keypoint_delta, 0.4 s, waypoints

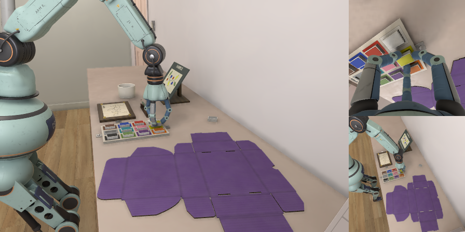R -69 385 973, 1 100 0, 74 -1 -68, 27, tips 0 -22 147, 18 10 146, -19 11 147. Base. Camera 418, 0 35 94, 100 0 0

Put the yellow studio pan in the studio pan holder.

R500508500511500490489500510t500505499i497500499m504495498 B500500500
